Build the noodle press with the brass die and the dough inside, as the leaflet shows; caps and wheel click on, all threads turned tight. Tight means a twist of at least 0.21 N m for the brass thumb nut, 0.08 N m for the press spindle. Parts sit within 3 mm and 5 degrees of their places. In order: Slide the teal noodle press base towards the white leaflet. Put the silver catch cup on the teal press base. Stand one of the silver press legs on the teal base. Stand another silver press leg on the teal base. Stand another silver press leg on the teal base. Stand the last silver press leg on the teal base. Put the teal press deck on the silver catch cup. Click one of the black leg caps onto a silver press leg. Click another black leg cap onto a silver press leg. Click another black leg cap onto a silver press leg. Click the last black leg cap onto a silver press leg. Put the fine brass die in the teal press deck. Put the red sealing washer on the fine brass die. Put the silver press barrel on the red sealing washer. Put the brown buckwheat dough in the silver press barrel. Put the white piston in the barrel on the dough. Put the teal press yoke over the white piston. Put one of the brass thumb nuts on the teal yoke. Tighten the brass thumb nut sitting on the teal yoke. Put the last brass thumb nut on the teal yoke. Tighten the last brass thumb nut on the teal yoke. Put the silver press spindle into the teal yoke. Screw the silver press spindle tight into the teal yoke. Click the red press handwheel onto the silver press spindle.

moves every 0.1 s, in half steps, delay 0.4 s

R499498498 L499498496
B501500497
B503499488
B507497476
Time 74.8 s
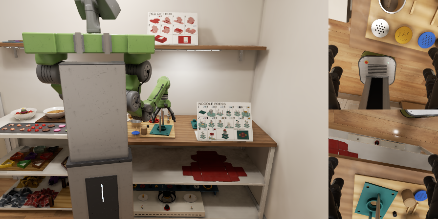C517 R503632616500600500402500478126t518426647i518574647m482574647r482426647e473597551 L408626661500600500598500522126t518574647i518426647m482426647r482574647e390583589

R499500498 B511496465
B514494454
B517493444
B519492435
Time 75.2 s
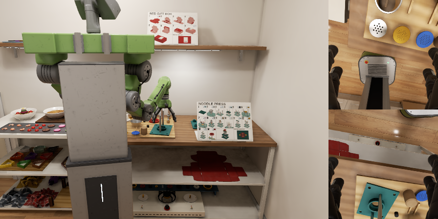C517 R505631615500600500402500480126t518426647i518574647m482574647r482426647e474597551 L411625662500600500598500520126t518574647i518426647m482426647r482574647e391583590

B521491429
B522490424
B523490421
B523490419
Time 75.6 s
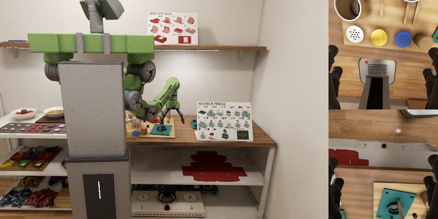C517 R520632610500600500400500494126t518426647i518574647m482574647r482426647e479597550 L433626669500600500600500506126t518574647i518426647m482426647r482574647e402583599

B523490419
B523490421
B522491425
B520491432
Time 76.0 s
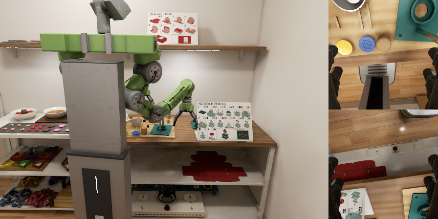C517 R542632596500600500401500517126t518426647i518574647m482574647r482426647e488597547 L471626674500600500599500483126t518574647i518426647m482426647r482574647e424583612

B517492440
B515494449
B512496459
B509497471
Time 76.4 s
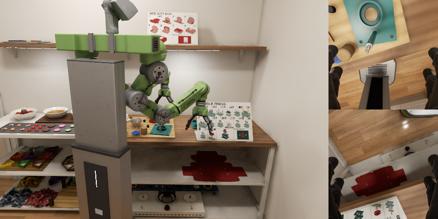C517 R560632578500600500408500538126t518426647i518574647m482574647r482426647e497597542 L508626669499600500592500461126t518574647i518426647m482426647r482574647e449583620

L493498501 B505498482
B502499491
B503500492
B507499483
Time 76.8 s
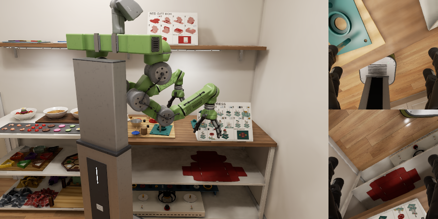C517 R570632564500600500414500552126t518426647i518574647m482574647r482426647e502597537 L532626662499600500586500448126t518574647i518426647m482426647r482574647e469583622

B513499470
B517498458
B522497448
B525496439
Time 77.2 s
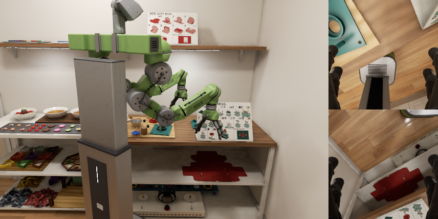C517 R571631560500600500416500555126t518426647i518574647m482574647r482426647e503597536 L536625660500600500584500445126t518574647i518426647m482426647r482574647e473583622

B528496431
B529496425
B531495421
B532495420
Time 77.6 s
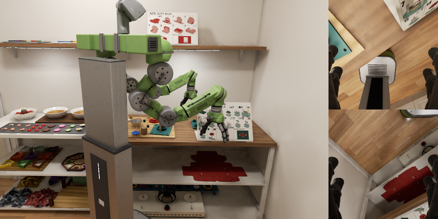C517 R578632549500600500425500566126t518426647i518574647m482574647r482426647e508597534 L558626652500600500575500434126t518574647i518426647m482426647r482574647e490583624

B532495420
B532495420
B531495423
B528496429
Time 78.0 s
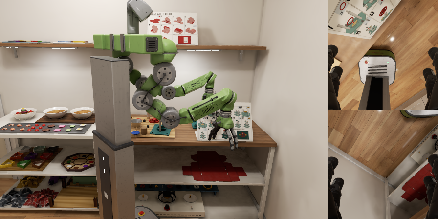C517 R585632527500600500442500581126t518426647i518574647m482574647r482426647e513597529 L589626633500600500558500419126t518574647i518426647m482426647r482574647e515583621

B525496437
B522497444
B519497453
B514498464
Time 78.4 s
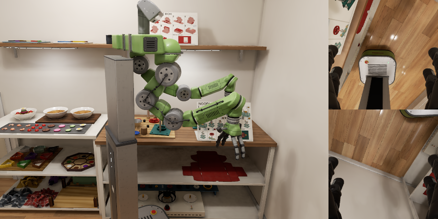C517 R587632508500600500459500591126t518426647i518574647m482574647r482426647e516597524 L612626610499600500541500409126t518574647i518426647m482426647r482574647e534583614

B509499477
B505500488
hold
hold
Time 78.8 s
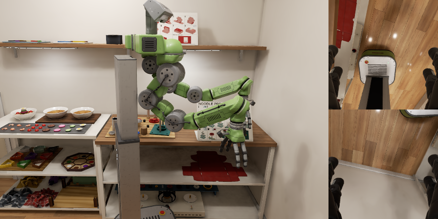C517 R586632491500600500475500597126t518426647i518574647m482574647r482426647e519597519 L627626588500600500525500403126t518574647i518426647m482426647r482574647e554583603

hold
hold
hold
hold
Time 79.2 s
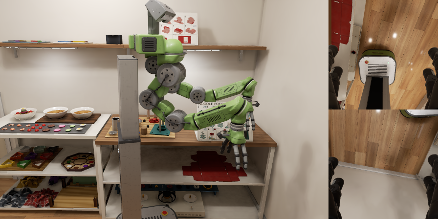C517 R585632489500600500477500597126t518426647i518574647m482574647r482426647e519597518 L628626586500600500523500403126t518574647i518426647m482426647r482574647e556583602

E509501
E529502
E558504
E590506
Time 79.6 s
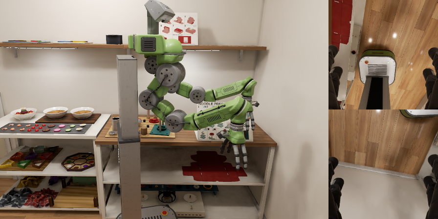C517 R585632489500600500477500597126t518426647i518574647m482574647r482426647e519597518 L628626586500600500523500403126t518574647i518426647m482426647r482574647e556583602

E619509
E642510
E658512
E665512
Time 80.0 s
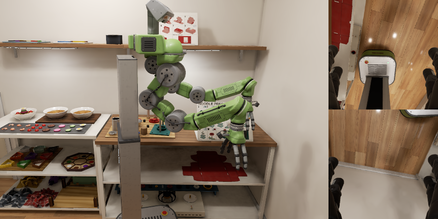C517 R585632489500600500477500597126t518426647i518574647m482574647r482426647e519597518 L628626586500600500523500403126t518574647i518426647m482426647r482574647e556583602

E663512
E653511
E635510
E609508
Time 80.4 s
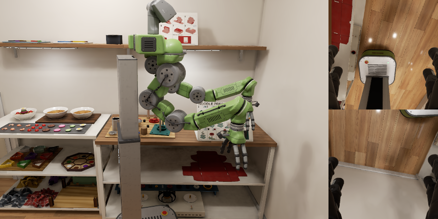C517 R585632489500600500477500597126t518426647i518574647m482574647r482426647e519597518 L628626586500600500523500403126t518574647i518426647m482426647r482574647e556583602

E577506
E544503
hold
hold
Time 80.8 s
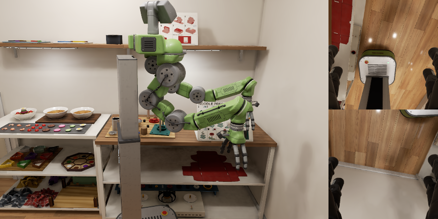C517 R585632489500600500477500597126t518426647i518574647m482574647r482426647e519597518 L628626586500600500523500403126t518574647i518426647m482426647r482574647e556583602

hold
hold
hold
hold
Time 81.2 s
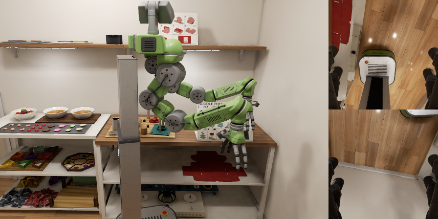C517 R585632489500600500477500597126t518426647i518574647m482574647r482426647e519597518 L628626586500600500523500403126t518574647i518426647m482426647r482574647e556583602

R522498491 L494480508t500496500i500504500m500504500r500496500
R548498481e548488479 L491464519t500490500i500510500m500510500r500490500e503494503
R557498476 L486466542500498500500t500488500i500512500m500512500r500488500
R550500478 L481476567500496500500t500492500i500505500m500505500r500495500
R528498489 L476480591500492500500t500491502i500515503m500515503r500484503
L475480606500488500500t500504500i500501500m500501500r500499500
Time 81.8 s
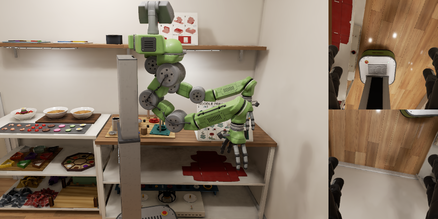C517 R588632488500600500477500597126t518426647i518574647m482574647r482426647e524596516 L628623587500600500523500403126t518572647i518428647m482428647r482572647e556583603

L474480613501484502500t500501499i500502499m500502499r500498499
R496496501 L477480614501478502500t500501499
L483482612501472502500t500489501i500515501m500515501r500485501
L488484610500468500500t500472501i500539498m500539498r500461498
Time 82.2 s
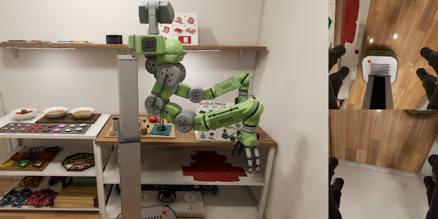C517 R597632484499600500476499597126t518426647i518574647m482574647r482426647e530595513 L625619598500600500526500403106t518561647i518438647m482438647r482562647e553584609

R498500501 L492482607500466500500t500500499i500497500m500497500r500503500
L489482606500464500500
Re498490501 L489482598502462499500i500476499m500476499r500524499
L488484590502460499500
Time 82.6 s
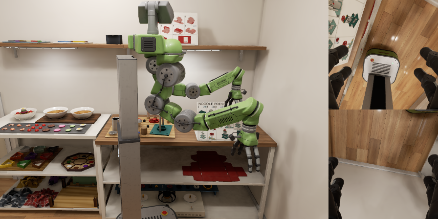C517 R597632484500600500477500597126t518426647i518574647m482574647r482426647e530595513 L621615625500600500543500410093t518557648i518447648m482447648r482553648e549580622

L488484581502460499500t500502500
L486488578501462502500
L489486573500462500500
L487490567500462500500
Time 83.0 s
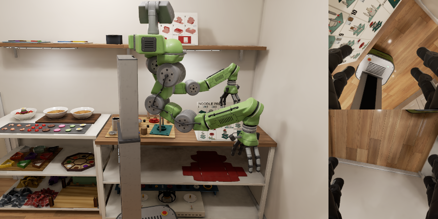C517 R597632484500600500477500597126t518426647i518574647m482574647r482426647e530593514 L619611646500600500566500425101t518559646i518442647m482442647r482558647e549576632

L486492563502462499500
L486494561502460499500
L485496559502460499500
L484498555500462500500
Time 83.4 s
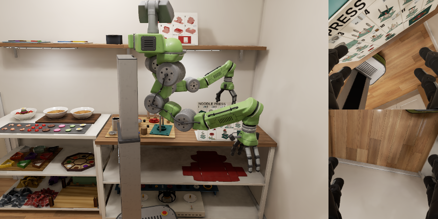C517 R597632484500600500477500597126t518426647i518574647m482574647r482426647e530593514 L617609662500600499584500446104t518560647i518440647m482440647r482559647e549574640

L483498552500462500500
L482498550500462500500
L479498548500462500500
L479498546502462499500
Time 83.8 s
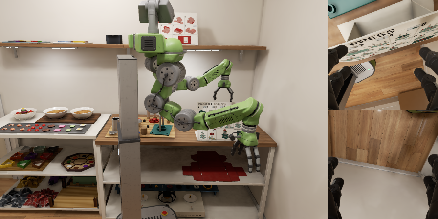C517 R597632484500600500477500597126t518426647i518574647m482574647r482426647e530593514 L615608675500600500596500472104t518560647i518440647m482440647r482560647e549573646

L478498544502462499500
L478498543500462500500
L477498541500462500500
L475498541500460500500
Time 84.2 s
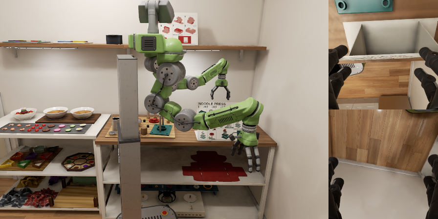C517 R597632485500600500477500597126t518426647i518574647m482574647r482426647e530593514 L612608685500600499600500500104t518560647i518440647m482440647r482560647e548573652

L475500539500460500500
L474500537500462500500
L473506536502462499500
L473512534502462499500
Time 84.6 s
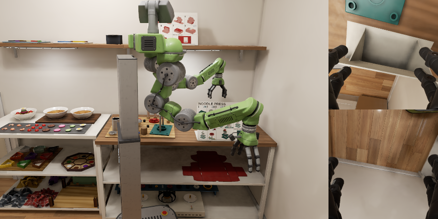C517 R597632485500600500477500597126t518426647i518574647m482574647r482426647e530593514 L607608694500600500596500528104t518560647i518440647m482440647r482560647e546573656

L472524532500462500500
L472536532500462500500
L470558530501462502500
L468574531500462500500
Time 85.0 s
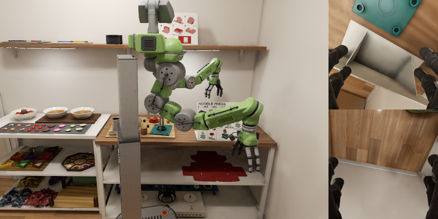C517 R597632485500600500477500597126t518426647i518574647m482574647r482426647e530593514 L602609703500600500584500554104t518560647i518440647m482440647r482560647e544575660

L467584529500462500500
L467586529502460499500
L466586525502460499500
L466588525502460499500
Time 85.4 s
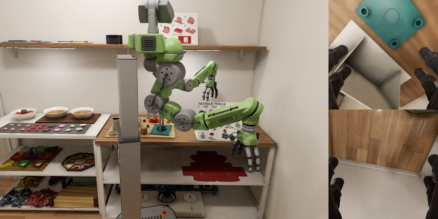C517 R597632485500600500477500597126t518426647i518574647m482574647r482426647e530593514 L597619709500600500566501575104t518560647i518440647m482440647r482560647e540584663

L466588525500462500500
L463588524500462500500
L463588522502460499500
L463586522502462499500
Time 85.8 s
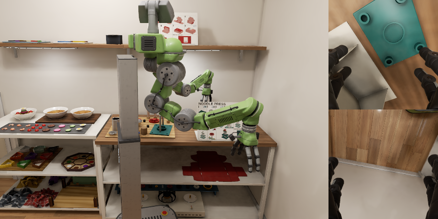C517 R597632485500600500477500597126t518426647i518574647m482574647r482426647e530593514 L590638716500600500542500591104t518560647i518440647m482440647r482560647e535591664

L468574518501468497500
L475556514501474497500
L485532507502484499500
hold
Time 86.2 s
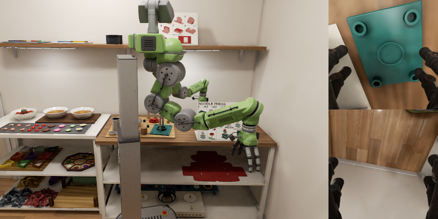C517 R597632485500600500477500597126t518426647i518574647m482574647r482426647e530593514 L584654720499600499519501598104t518560647i518440647m482440647r482560647e531594664

hold
hold
hold
hold
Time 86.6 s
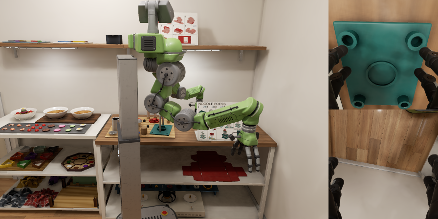C517 R597632485500600500477500597126t518426647i518574647m482574647r482426647e530593514 L579667724500600500500500600104t518560647i518440647m482440647r482560647e529595666

R497500497 L495496497
hold
L497496497
R497500499
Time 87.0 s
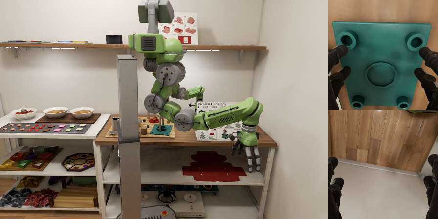C517 R597632485500600500477500597126t518426647i518574647m482574647r482426647e530593514 L579667724500600500500500600104t518560647i518440647m482440647r482560647e529595666

hold
L497500499
L495506497
L491512497
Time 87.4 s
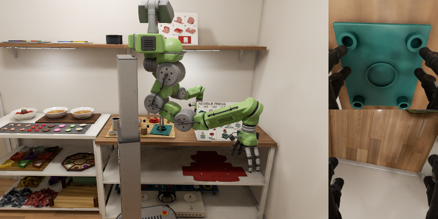C517 R597632484500600500477500597126t518426647i518574647m482574647r482426647e530594513 L579667724500600500500500600104t518560647i518440647m482440647r482560647e528596665

L492520494
L494524495
L497522499
L500516500
L500514500
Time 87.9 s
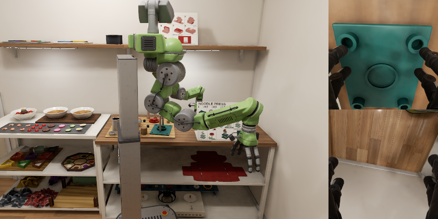C517 R597632484500600500477500597126t518426647i518574647m482574647r482426647e530594514 L578669723500600500500500600104t518560647i518440647m482440647r482560647e528596665

L497514497
L484508497
L472504496
L460502494
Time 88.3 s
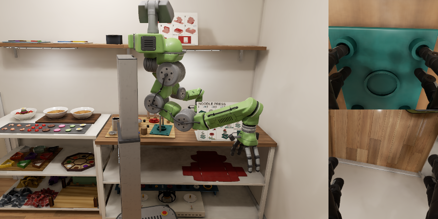C517 R597632484500600500477500597126t518426647i518574647m482574647r482426647e530594514 L578673723500600500500500600104t518560647i518440647m482440647r482560647e529595666

L447504491
L430504491i500496499
L415506491i500494499
L408506489t503500500i500492498
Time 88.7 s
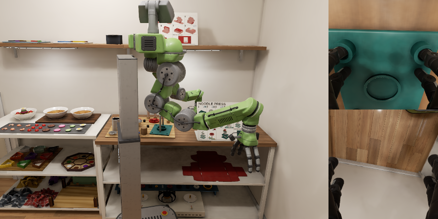C517 R597632484500600500477500597126t518426647i518574647m482574647r482426647e530594513 L577675723501600500500500600100t517559647i518443647m482440647r482560647e526599664

L408506489t505500500i500491498
L410506488i500490498
L415506491t506500500i500489498
L417506490t505500500i500488498
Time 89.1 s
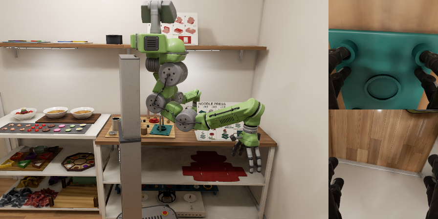C517 R598632484499600500477500597126t518426647i518574647m482574647r482426647e529594514 L570675722502600500499500600099t515560647i518445648m482440647r482560647e519605659

L417506490t505500499i500487497
L419506490t505501499i500487497
L424506490t505501499i500486497
L441506491i500486497
